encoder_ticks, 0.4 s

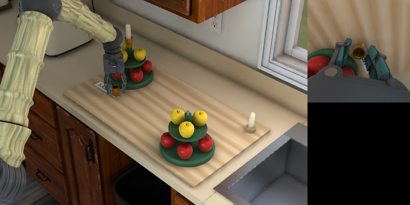R joints 132 -16 3 84 11 -47 149, 841 -29 960, 0 0 -100, -61 79 0, 50. Torso joints 636. Camera -480 -1105 2112, 67 45 -59, 54 -84 -2
3548,1869,2084,2999,2170,1509,3740,50,636

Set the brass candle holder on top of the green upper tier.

3545,1868,2084,3001,2171,1515,3739,50,636
